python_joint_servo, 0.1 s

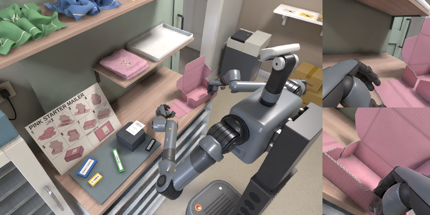R joints 1 65 -28 132 26 -61 51, 491 -236 911, 4 3 -100, 99 11 4, 0, tips 17 39 123, 24 52 124, 6 52 125, -13 50 121. L joints 5 52 -33 121 49 -25 53, 522 92 916, 3 -77 -64, -99 7 -14, 40, tips 17 -19 123, 26 -75 125, 6 -75 124, -15 -75 121. Torso joints 682. Base. Camera -211 750 1933, 55 -44 -71, -62 -78 0
right.servo_j([0.020, 1.134, -0.482, 2.311, 0.447, -1.060, 0.896])
right.gripper.move(0.000)
right.move_thumb(0.017, 0.039, 0.123)
right.move_index(0.024, 0.052, 0.124)
right.move_middle(0.006, 0.052, 0.125)
right.move_ring(-0.013, 0.050, 0.121)
left.servo_j([0.082, 0.916, -0.578, 2.105, 0.848, -0.430, 0.919])
left.gripper.move(0.040)
left.move_thumb(0.017, -0.019, 0.123)
left.move_index(0.026, -0.075, 0.125)
left.move_middle(0.006, -0.075, 0.124)
left.move_ring(-0.015, -0.075, 0.121)
torso.move(0.682)
base.move(0.000, 0.000, 0.000)

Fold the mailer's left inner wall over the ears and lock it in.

right.servo_j([-0.060, 1.176, -0.367, 2.309, 0.599, -0.949, 0.876])
right.move_thumb(0.021, 0.067, 0.110)
right.move_index(0.023, 0.034, 0.115)
right.move_middle(0.006, 0.046, 0.122)
right.move_ring(-0.013, 0.046, 0.119)
left.servo_j([0.114, 0.947, -0.641, 2.047, 1.013, -0.285, 0.833])
left.gripper.move(0.031)
left.move_thumb(0.017, -0.022, 0.123)
left.move_index(0.026, -0.072, 0.125)
left.move_middle(0.006, -0.072, 0.125)
left.move_ring(-0.015, -0.070, 0.121)
